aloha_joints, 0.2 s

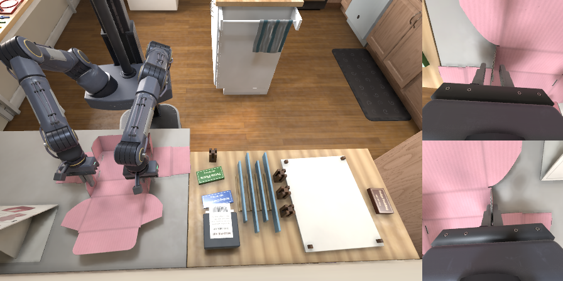R joints -16 50 -4 69 -28 51 31, 647 -114 54, 31 -3 -95, -9 -100 0, 2. L joints -11 69 6 28 -25 89 10, 672 109 58, -1 1 -100, -8 -100 0, 31. Torso joints 390. Base. Camera 998 286 839, -50 11 -86, 18 98 2
[-0.186, 1.209, 0.102, 0.484, -0.440, 1.549, 0.177, 0.28, -0.279, 0.866, -0.075, 1.211, -0.487, 0.885, 0.547, 0.02, 0.390, 0.000, 0.000, 0.000]

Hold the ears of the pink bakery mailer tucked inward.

[-0.186, 1.183, 0.104, 0.523, -0.435, 1.551, 0.185, 0.28, -0.396, 0.779, -0.214, 1.459, -0.630, 0.581, 0.746, 0.00, 0.390, 0.000, 0.000, 0.000]
